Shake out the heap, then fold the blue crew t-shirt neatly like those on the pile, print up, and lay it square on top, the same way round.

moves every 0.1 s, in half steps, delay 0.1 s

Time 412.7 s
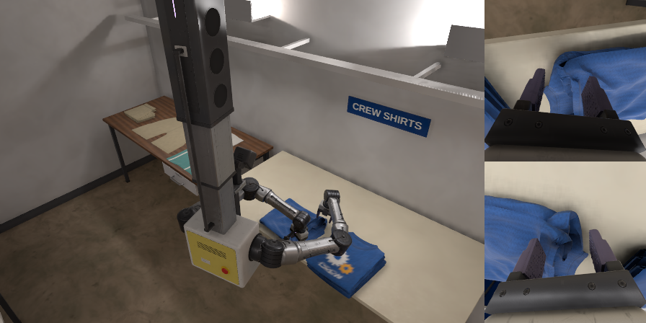C534 R598869642485599508586517453066e598829556 L554869600492598515453483586056e491800634

R499534498 L501534502
R500528500 L500528500
R500522500 L500522500
R500516500 L500516500
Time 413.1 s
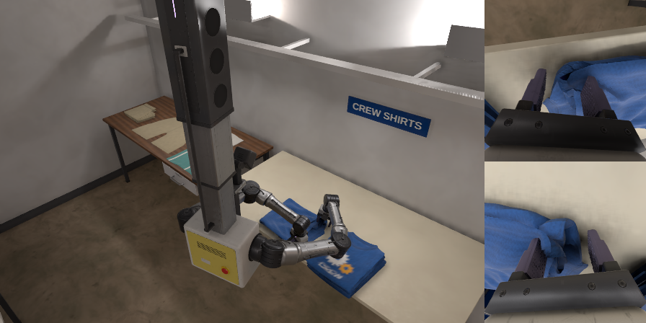C534 R598876641485599508586517453062e597832556 L554876600491598515453483586053e492804633

R498510501500500500492 L500510500
R496506501 L500504500
R494504502500500500492 L500502500500500500493
R492502503 L499502503
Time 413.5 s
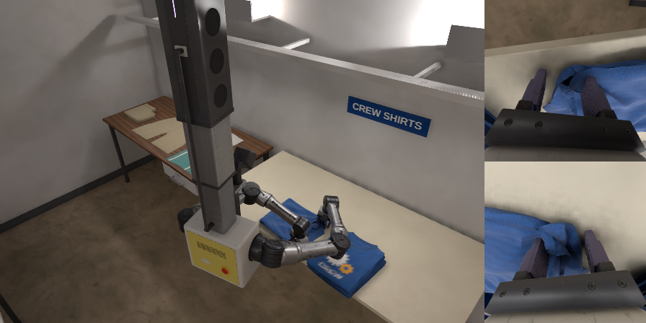C534 R598878641485598508586517453054e597833556 L554878600492598515453483586053e492806633

R491502503500500500490 L496500506500500500485
R491502503 L494500508
R491502503500500500490 L495500510500500500477
R491504503 L494502508
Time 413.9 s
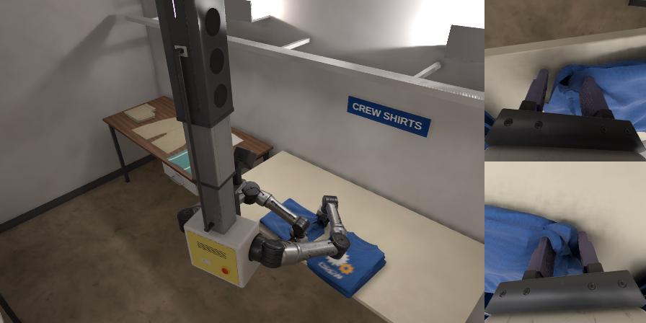C534 R596878642484598509586518453037e596833557 L553878601492598515453482586044e491806634

R491504503500500500492 L494502508500500500490
R491504503 L496502506500500500490
R489504504499500498490e498496507 L494502506500500500490
R487506506499500498490e498494507 L492502509500500500490
